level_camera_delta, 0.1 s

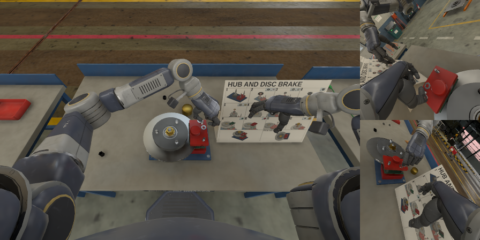R 308 444 276, 0 100 0, -71 0 70, 82, tips 15 -2 125, 24 95 126, 6 95 126, -10 40 66, -22 39 59. L 101 494 303, 5 100 -2, -88 5 47, 12, tips 17 -28 106, 18 -67 108, 6 -43 74, -10 -40 66, -21 -39 60. Base. Head 0 57. Camera 654, 0 84 54, 100 0 0

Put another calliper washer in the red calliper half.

R499500500500500500499t500499500i500500500m500500500r500500500l500500500 L500510498500500500501t500500500i500500500m500500499l500500499 B500500500
